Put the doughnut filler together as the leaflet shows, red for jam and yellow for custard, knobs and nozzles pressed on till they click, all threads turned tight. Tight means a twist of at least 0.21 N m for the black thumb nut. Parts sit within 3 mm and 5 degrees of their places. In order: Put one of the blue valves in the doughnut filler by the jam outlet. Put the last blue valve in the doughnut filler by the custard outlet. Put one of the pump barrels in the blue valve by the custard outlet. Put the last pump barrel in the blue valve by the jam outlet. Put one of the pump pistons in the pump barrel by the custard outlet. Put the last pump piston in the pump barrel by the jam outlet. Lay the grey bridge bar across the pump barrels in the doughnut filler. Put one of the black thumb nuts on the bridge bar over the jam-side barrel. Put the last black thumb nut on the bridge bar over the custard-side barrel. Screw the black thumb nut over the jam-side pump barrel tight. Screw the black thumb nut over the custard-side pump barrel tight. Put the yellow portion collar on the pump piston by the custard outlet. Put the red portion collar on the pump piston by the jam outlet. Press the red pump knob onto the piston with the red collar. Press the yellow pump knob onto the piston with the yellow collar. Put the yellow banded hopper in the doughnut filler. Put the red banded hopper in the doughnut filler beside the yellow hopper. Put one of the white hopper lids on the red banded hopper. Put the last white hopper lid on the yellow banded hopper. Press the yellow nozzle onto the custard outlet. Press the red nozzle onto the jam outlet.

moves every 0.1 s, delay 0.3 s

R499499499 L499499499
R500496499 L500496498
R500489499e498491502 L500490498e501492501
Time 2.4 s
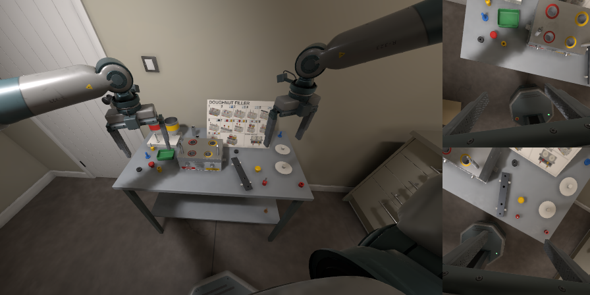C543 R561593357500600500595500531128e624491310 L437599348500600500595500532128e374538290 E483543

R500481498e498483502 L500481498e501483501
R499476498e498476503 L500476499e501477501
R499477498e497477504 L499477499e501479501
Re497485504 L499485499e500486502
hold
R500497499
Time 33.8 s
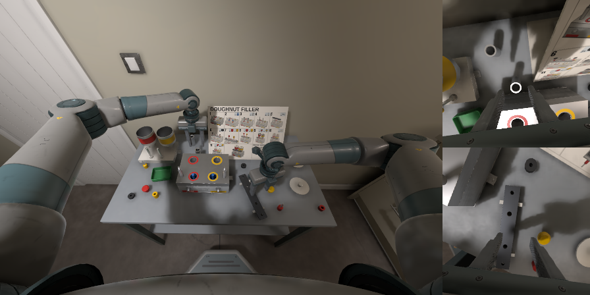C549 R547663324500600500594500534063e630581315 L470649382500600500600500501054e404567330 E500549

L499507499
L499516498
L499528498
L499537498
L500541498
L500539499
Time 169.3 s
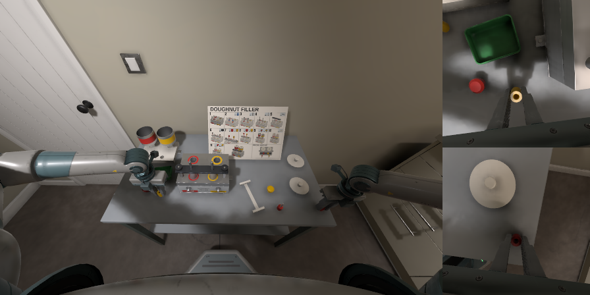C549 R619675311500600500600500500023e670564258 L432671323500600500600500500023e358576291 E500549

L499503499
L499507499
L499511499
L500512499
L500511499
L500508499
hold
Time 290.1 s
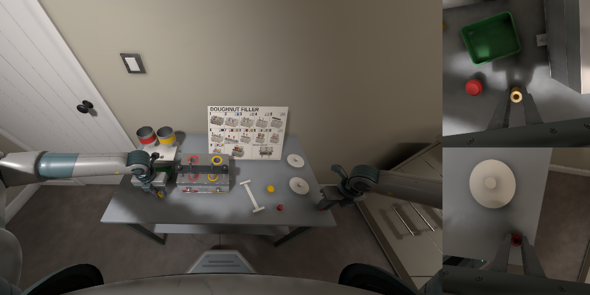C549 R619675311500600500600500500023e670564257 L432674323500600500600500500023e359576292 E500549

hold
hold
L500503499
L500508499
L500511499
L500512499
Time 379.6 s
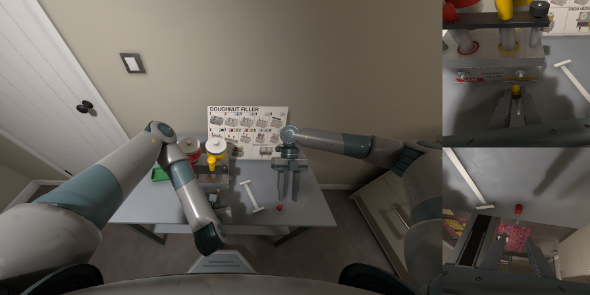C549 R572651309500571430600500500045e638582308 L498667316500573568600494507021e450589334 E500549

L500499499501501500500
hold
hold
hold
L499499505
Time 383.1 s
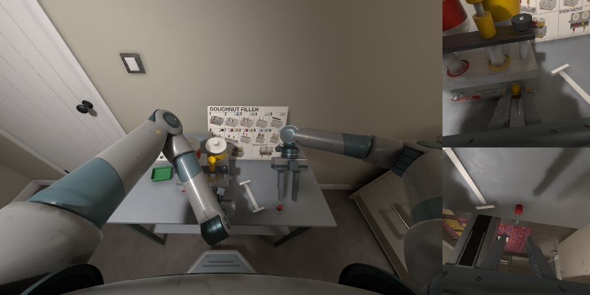C549 R572651309500571430600500500045e638581308 L500666324499570571600501501021e457580336 E500549

L499499500500500500500
hold
L499499499
hold
hold
hold
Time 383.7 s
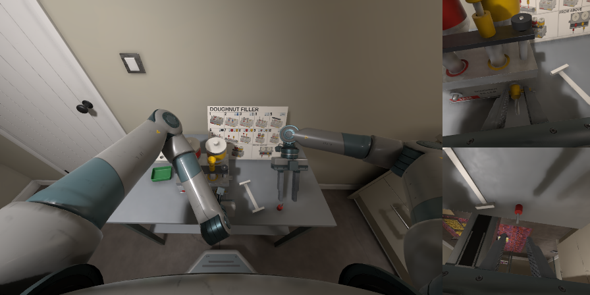C549 R572651309500571430600500500045e638581308 L500666324499570571600500501034e456580336 E500549

hold
L497500499
hold
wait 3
R499505499 L499492496
R499513499 L499484494499500500500
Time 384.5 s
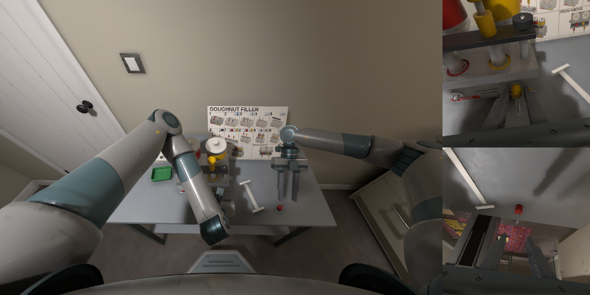C549 R572651309500571430600500500045e638581308 L500666324499570571600500501034e456580336 E500549

R498525498 L497473494495500500500
R498534498 L493466497490500500500
R498539498 L486463502484500500500
R498540498 L478463506480500500503
R499537499 L468467507478500500500
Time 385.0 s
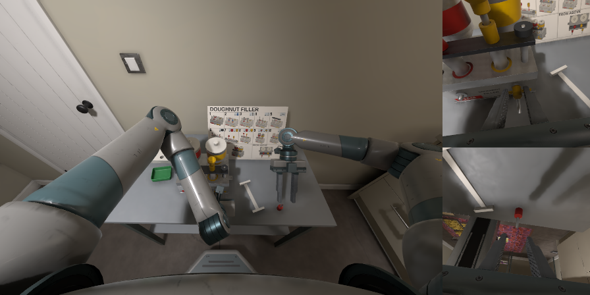C549 R571656309500571430600500500045e637583308 L500661323499572569600500501034e456578337 E500549

R499533499 L459471506477500500505
R500525499 L450479503477500500500
R500517499 L443484500477500500505
L437489498477500500500
R499503499501500500460 L433491496478500499506
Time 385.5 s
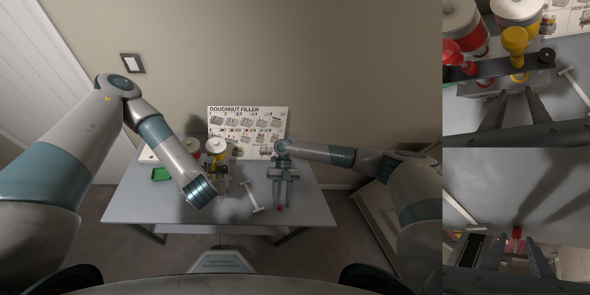C549 R571671309500571429600500500045e634591308 L489648325499588547600501500042e433555339 E500549

R499500499501500500460 L432490495480499499500e402482450
R499499499500500500460 L432487495482499499505e410487445
R499499499500500500479 L433483496485500500500e418495442
L434480500487500500500e427497440
L435479503489500501500
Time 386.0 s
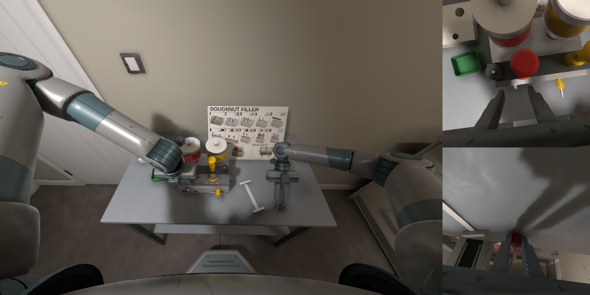C549 R572674309500571430600500500021e633593308 L464644324500598519600500500058e394539326 E500549

L435478508491500501500
L436480514493500501500
L437482520496500500503e460509449
L439487525
L442491526
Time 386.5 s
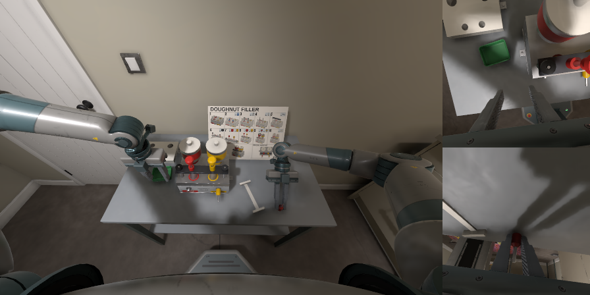C549 R572674309500571430600500500021e634593308 L438636325500600503600500501058e365537302 E500549

L453495523
L466496518
L481497511
hold
hold
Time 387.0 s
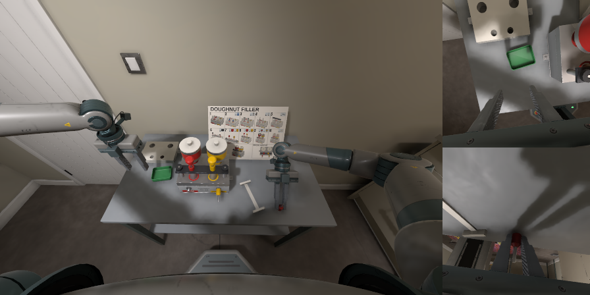C549 R572674309500571430600500500021e634593308 L416632334501600500600499501061e352540283 E500549

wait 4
L501499499
L502499499
hold
hold
hold
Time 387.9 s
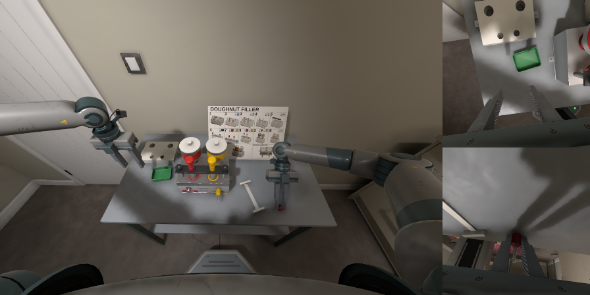C549 R572674309500571430600500500021e634593308 L412632336500600500600500501061e351540281 E500549

hold
R496495500502500500500
R490490500505500500500
R476485501511500500500
R463482501516500500500e496488510
R452480502521500500500
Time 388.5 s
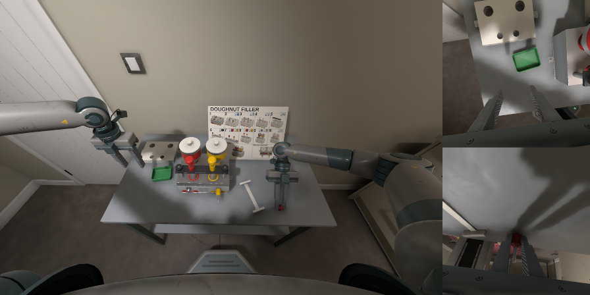C549 R572674309500571430600500500021e634593308 L412632336500600500600500501061e351540282 E500549

R446479503523500500500
R444479503524500500500
R442479504524500500500
R442480504525500500500
R441481504525500500500
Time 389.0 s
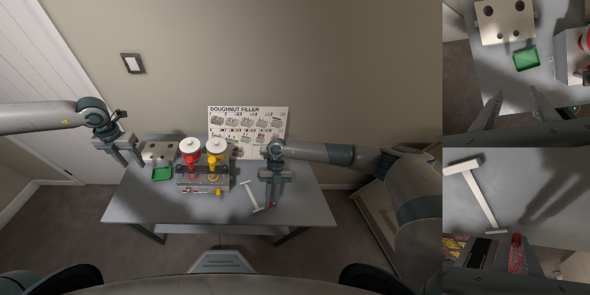C549 R558668310501585447600499501021e632589311 L412632336500600500600500501061e351540282 E500549

R441482504525500501500
R440483504524500501500
R440485504524501501500
R440486504525501501500
R439488504525500501500
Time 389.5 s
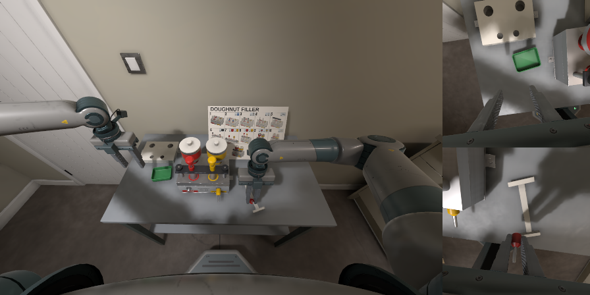C549 R535660311501598478600499501021e618588322 L412632336500600500600500501061e351540282 E500549

R439490504525500500500e416502524
R438493504525500500500e408487525
R438495504525500500500e401470524
R439499504525500500500e394457519
R440503504525500500500e391455510
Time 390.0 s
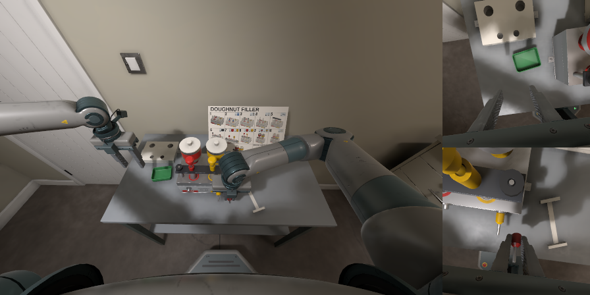C549 R511655313500599511600500500021e591591333 L412632336500600500600500501061e352540282 E500549

R442509504525500500500e395473496
R444514504525499500500
R447520503524499500500
R451523503524499500500
R461522502520499501500
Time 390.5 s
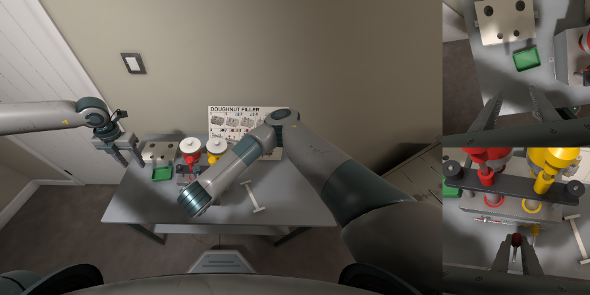C549 R487656315501590544600499500021e549578338 L413632336500600500600500501061e352540282 E500549

R473518501515500501500e465526477
R485511500e484520486
R494505499504500501500e495513493
Re499506497
hold
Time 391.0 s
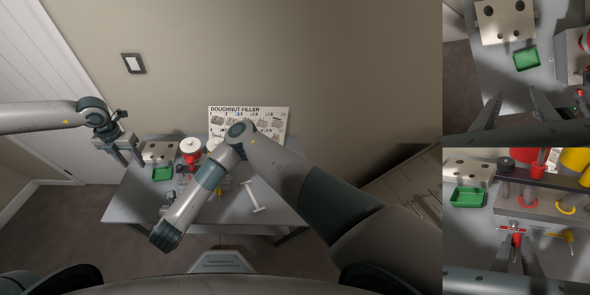C549 R469664316500573569600499500021e522584328 L413632336500600500600500501061e352540282 E500549

hold
hold
hold
hold
R502500499
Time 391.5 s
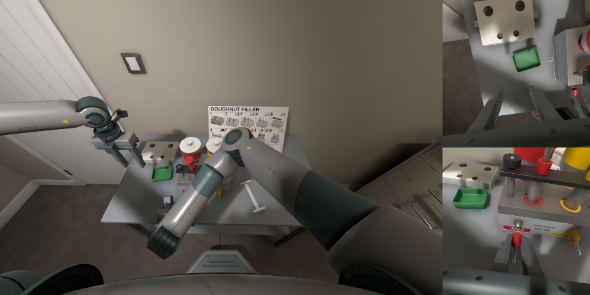C549 R467666316500570571600500500021e520588326 L413632336500600500600500501061e352540282 E500549

hold
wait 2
R501498505
R501498511
R501498514
R501499513
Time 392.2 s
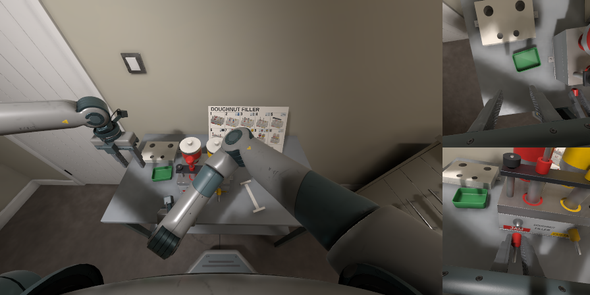C549 R467666316500570571600500500021e521588326 L413632336500600500600500501061e352540282 E500549

R501499511
R501499510
R501499509
R502499509
R502501511501500500500
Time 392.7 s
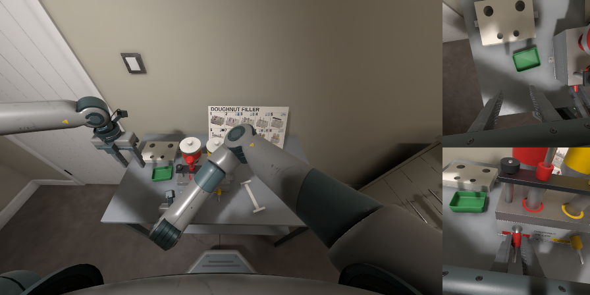C549 R467666321500570571600500500021e522586327 L413632336500600500600500501061e352540282 E500549

R502501514502500500500
R502502515503500500500
R502503517504500500500
R502503517
L501500501
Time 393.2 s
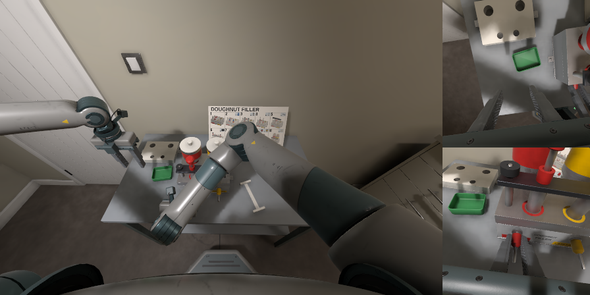C549 R466666324499570571600500501021e523585329 L413632337500600500600500501061e352540283 E500549

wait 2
R502502509501501500500
R502501505500501500500
R502500501499501500500
R502500498499500500500
R502499498499500500500
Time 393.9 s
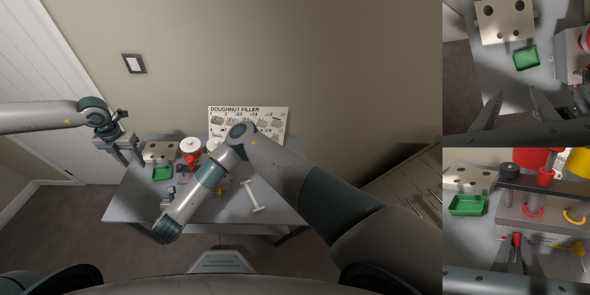C549 R466666325499569572600500501021e523584330 L413632337500600500600500501061e352540284 E500549

hold
hold
hold
hold
R502500499500500500513
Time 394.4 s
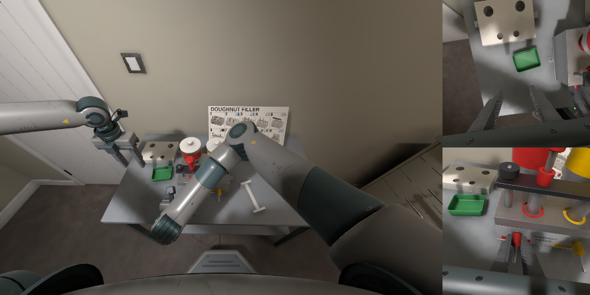C549 R467665324500570571600500500021e524584329 L413632337500600500600500501061e352540282 E500549

hold
R501500499
hold
hold
hold
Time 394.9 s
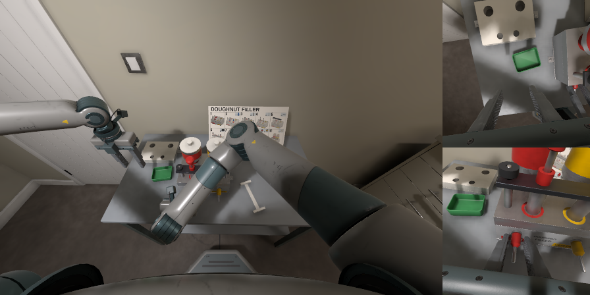C549 R467666324500570571600500500034e524584329 L413632336500600500600500501061e352540282 E500549

hold
R501491496
R502483493
R507474492498500500500
R516469493495500500503e518484512
R533468497490500500500e540480520
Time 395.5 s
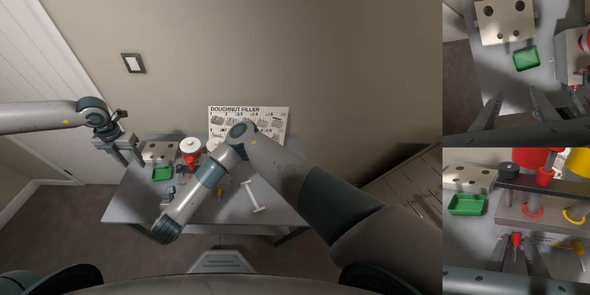C549 R467665324500570571600500500034e524584329 L413632336500600500600500501061e352540282 E500549

R549470500486500500505e557470526
R562474503483500500500e572464527
R568477503482500500506
R570480502482500500500
R571482502482501500506
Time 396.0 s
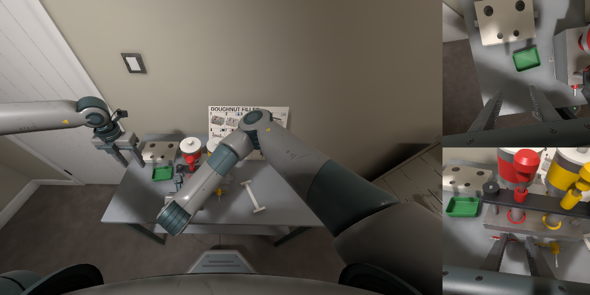C549 R477654322500578563600500501042e533577334 L413632336500600500600500501061e352540282 E500549

R572483502482501500500
R573484502481501500506
R573486502481500500500
R573487502481500500500
R573488502482500500500
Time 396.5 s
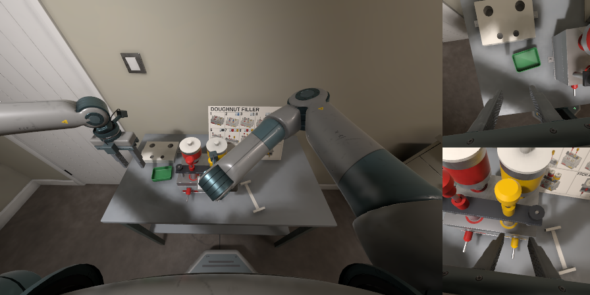C549 R504646324500591542600500500060e568564342 L413632336500600500600500501061e352540282 E500549

R572490502482500500500
R572493501482500500500e586479457
R568495502482500500500
R556500501485500500500
R541505500489500500500
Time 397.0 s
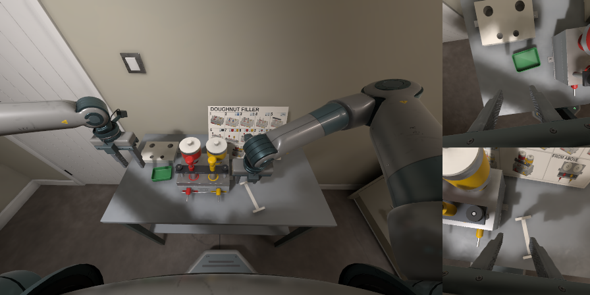C549 R532642326500598518600500501060e608554334 L413632336500600500600500501061e351540282 E500549

R524505500
R511503499497500500500
hold
hold
hold
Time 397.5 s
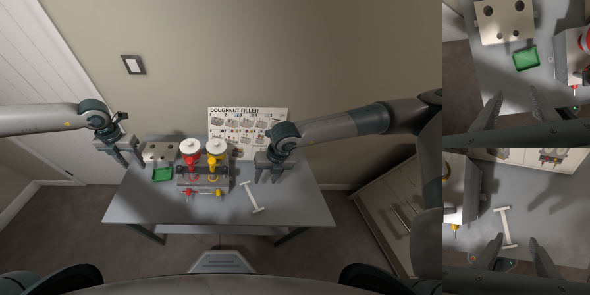C549 R550644327500600501600500501060e631551320 L412633336500600500600500501061e351541282 E500549

hold
hold
hold
hold
hold
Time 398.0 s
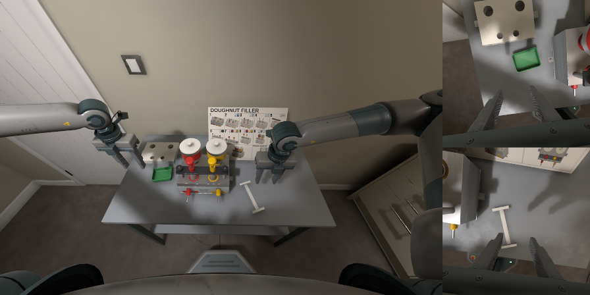C549 R551644327500600500600500501060e632552320 L412633336500600500600500501061e351541282 E500549

hold
hold
hold
hold
hold
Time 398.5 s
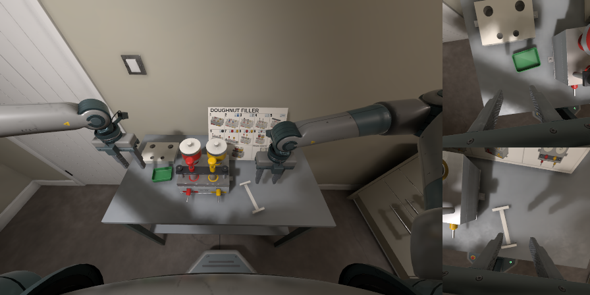C549 R551644327500600500600500501060e632552320 L413633336500600500600500501061e351541282 E500549

done
